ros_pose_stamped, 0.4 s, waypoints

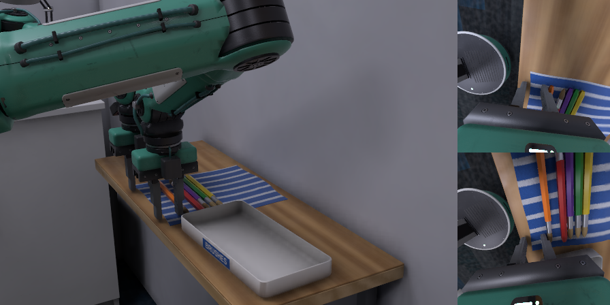R 509 -94 18, 1 0 -100, 97 -25 1, 30. L 547 66 16, 0 0 -100, 97 -24 0, 30. Base. Camera -39 -978 477, 59 74 -32, 78 -63 -3
right_pose: {position: {x: 0.5087, y: -0.0942, z: 0.0181}, orientation: {x: 0.790, y: 0.613, z: 0.003, w: 0.002}}
right_gripper: {position: 0.0297}
left_pose: {position: {x: 0.5468, y: 0.0659, z: 0.0160}, orientation: {x: -0.787, y: -0.617, z: 0.002, w: 0.001}}
left_gripper: {position: 0.0305}
base: {forward: 0.0000, left: 0.0000, turn_left: 0.000}

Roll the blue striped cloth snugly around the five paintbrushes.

right_pose: {position: {x: 0.5082, y: -0.0937, z: 0.0130}, orientation: {x: 0.790, y: 0.613, z: 0.003, w: 0.002}}
left_pose: {position: {x: 0.5466, y: 0.0653, z: 0.0083}, orientation: {x: -0.787, y: -0.617, z: 0.002, w: 0.000}}
